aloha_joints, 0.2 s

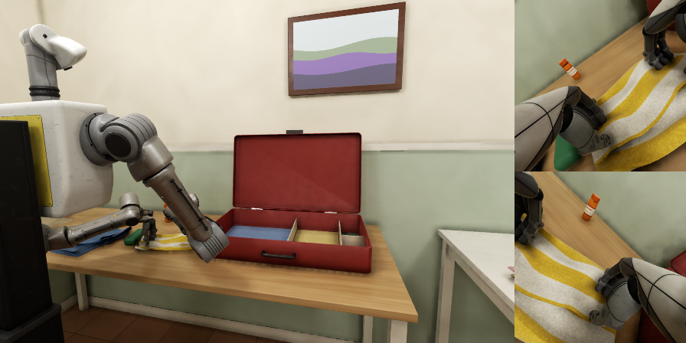R joints 21 24 -46 104 10 -68 37, 586 -92 18, 0 1 -100, 94 34 0, 35, tips 14 25 134, 25 76 135, 6 76 135, -11 77 131. L joints 11 14 -47 109 -16 -88 62, 517 90 23, 0 0 -100, -98 -21 0, 22, tips 15 -32 134, 25 -70 135, 6 -70 135, -11 -64 131. Torso joints 814. Base. Camera -506 -756 509, 95 29 -14, 29 -96 -2
[0.193, 0.238, -0.824, 1.898, -0.279, -1.542, 1.089, 0.21, 0.015, -0.032, 0.134, 0.025, -0.070, 0.135, 0.006, -0.070, 0.135, -0.011, -0.064, 0.131, 0.358, 0.417, -0.799, 1.812, 0.176, -1.187, 0.645, 0.34, 0.014, 0.025, 0.134, 0.025, 0.076, 0.135, 0.006, 0.076, 0.135, -0.011, 0.077, 0.131, 0.814, 0.000, 0.000, 0.000]

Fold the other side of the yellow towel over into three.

[0.200, 0.235, -0.817, 1.916, -0.273, -1.565, 1.078, 0.20, 0.015, -0.032, 0.134, 0.025, -0.070, 0.135, 0.006, -0.070, 0.135, -0.011, -0.064, 0.131, 0.354, 0.416, -0.800, 1.807, 0.171, -1.179, 0.646, 0.35, 0.014, 0.024, 0.133, 0.025, 0.076, 0.135, 0.006, 0.077, 0.135, -0.011, 0.077, 0.131, 0.814, 0.000, 0.000, 0.000]
